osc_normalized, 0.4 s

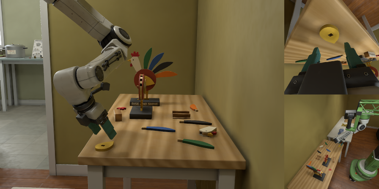R 582 -83 857, 35 45 -82, -79 61 0, 66. Base. Camera 767 -1061 1175, -6 98 -19, 100 6 0

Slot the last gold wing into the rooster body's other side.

[-0.003, -0.004, -0.016, 0.013, -0.005, -0.007, -0.40, 0.000, 0.000, 0.000]
